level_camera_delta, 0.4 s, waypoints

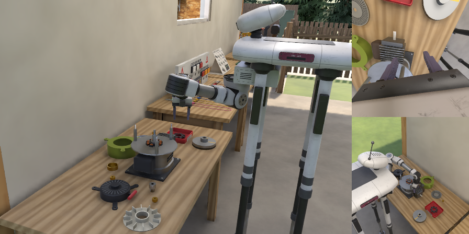R 52 616 1741, -1 100 -1, 100 1 3, 66. Base. Camera 850, 1 33 94, 100 -3 0

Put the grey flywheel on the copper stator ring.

R597570592501527500500
